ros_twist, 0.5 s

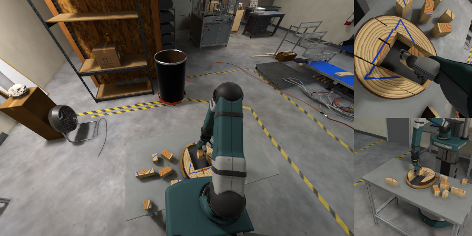R 409 -113 117, -7 -60 -80, 9 79 -60, 0, tips 87 68 80, 23 53 77, 5 52 79. Base. Camera 17 163 976, 65 -8 -76, -12 -99 0

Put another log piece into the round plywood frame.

twist: {linear: {x: -0.025, y: -0.038, z: -0.008}, angular: {x: 0.00, y: 0.00, z: 0.28}}
gripper: {position: 0.000}
thumb: {thumb_x: 0.000, thumb_y: 0.000, thumb_z: 0.000}
index: {index_x: 0.000, index_y: 0.000, index_z: 0.000}
middle: {middle_x: 0.000, middle_y: 0.000, middle_z: 0.000}
cmd_vel: {linear: {x: 0.000, y: 0.000}, angular: {z: 0.000}}
